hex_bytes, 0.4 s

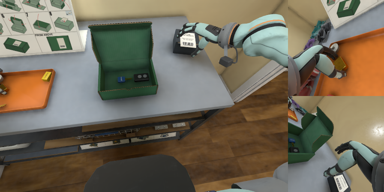R 159 293 381, -32 89 33, -61 -46 64, 70, tips 12 -2 105, 18 81 106, 3 80 106. L -600 465 299, 0 100 0, 79 0 -61, 52, tips 13 -7 104, 18 -71 105, 3 -72 105. Base. Head -8 50. Camera 1303, 2 86 50, 100 -3 0

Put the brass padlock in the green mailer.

8008008008008008002238008008008008008008008008008008008008008008008048007E880180086C80080086B800800800800800800
